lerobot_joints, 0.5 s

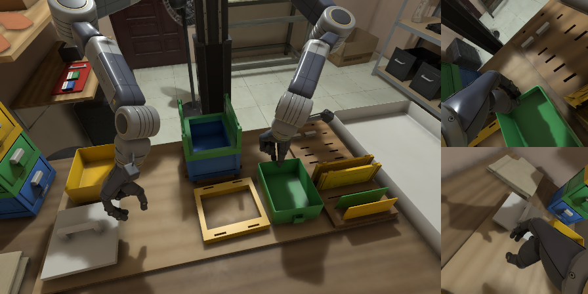R joints 31 80 -114 51 68 -67 122, 630 -327 105, 15 22 -97, 9 -98 -20, 34, tips 15 22 124, 24 71 126, 6 71 126, -10 40 66, -21 39 59. L joints 7 66 -87 42 83 -91 -147, 527 92 71, 29 -1 -96, 96 -4 29, 0, tips 15 -39 125, 24 -54 125, 6 -54 125, -10 -40 66, -22 -40 59. Torso joints 704. Base. Camera 980 -164 627, -70 12 -70, 19 98 -2
{"right_j1.pos": 30.5, "right_j2.pos": 79.7, "right_j3.pos": -114.4, "right_j4.pos": 51.1, "right_j5.pos": 68.1, "right_j6.pos": -66.9, "right_j7.pos": 122.5, "right_grip.pos": 35, "right_thumb_x.pos": 14.8, "right_thumb_y.pos": 22.2, "right_thumb_z.pos": 124.0, "right_index_x.pos": 24.1, "right_index_y.pos": 71.1, "right_index_z.pos": 125.7, "right_middle_x.pos": 6.4, "right_middle_y.pos": 71.2, "right_middle_z.pos": 125.8, "right_ring_x.pos": -9.7, "right_ring_y.pos": 40.0, "right_ring_z.pos": 65.6, "right_little_x.pos": -21.4, "right_little_y.pos": 39.0, "right_little_z.pos": 59.4, "left_j1.pos": 7.0, "left_j2.pos": 66.0, "left_j3.pos": -87.4, "left_j4.pos": 41.6, "left_j5.pos": 82.5, "left_j6.pos": -90.6, "left_j7.pos": -147.2, "left_grip.pos": 0, "left_thumb_x.pos": 14.5, "left_thumb_y.pos": -38.8, "left_thumb_z.pos": 124.9, "left_index_x.pos": 24.0, "left_index_y.pos": -53.7, "left_index_z.pos": 125.5, "left_middle_x.pos": 6.2, "left_middle_y.pos": -53.7, "left_middle_z.pos": 125.3, "left_ring_x.pos": -9.7, "left_ring_y.pos": -40.2, "left_ring_z.pos": 65.6, "left_little_x.pos": -21.6, "left_little_y.pos": -39.6, "left_little_z.pos": 59.0, "t1.pos": 703.6, "forward.pos": 0.0, "left.pos": 0.0, "turn_left.pos": 0.0}

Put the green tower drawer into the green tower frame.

{"right_j1.pos": 30.6, "right_j2.pos": 79.7, "right_j3.pos": -114.4, "right_j4.pos": 51.3, "right_j5.pos": 68.1, "right_j6.pos": -66.9, "right_j7.pos": 122.6, "right_grip.pos": 36, "right_thumb_x.pos": 14.7, "right_thumb_y.pos": 22.2, "right_thumb_z.pos": 123.9, "right_index_x.pos": 24.1, "right_index_y.pos": 70.8, "right_index_z.pos": 125.7, "right_middle_x.pos": 6.2, "right_middle_y.pos": 70.9, "right_middle_z.pos": 125.7, "right_ring_x.pos": -9.7, "right_ring_y.pos": 40.0, "right_ring_z.pos": 65.6, "right_little_x.pos": -21.7, "right_little_y.pos": 39.3, "right_little_z.pos": 58.9, "left_j1.pos": 9.4, "left_j2.pos": 69.7, "left_j3.pos": -88.3, "left_j4.pos": 47.3, "left_j5.pos": 85.4, "left_j6.pos": -93.6, "left_j7.pos": -143.9, "left_grip.pos": 0, "left_thumb_x.pos": 17.5, "left_thumb_y.pos": -64.3, "left_thumb_z.pos": 114.2, "left_index_x.pos": 21.4, "left_index_y.pos": -44.6, "left_index_z.pos": 121.1, "left_middle_x.pos": 5.3, "left_middle_y.pos": -42.9, "left_middle_z.pos": 119.4, "left_ring_x.pos": -9.6, "left_ring_y.pos": -40.2, "left_ring_z.pos": 60.0, "left_little_x.pos": -20.7, "left_little_y.pos": -40.1, "left_little_z.pos": 54.9, "t1.pos": 703.7, "forward.pos": 0.0, "left.pos": 0.1, "turn_left.pos": 0.0}
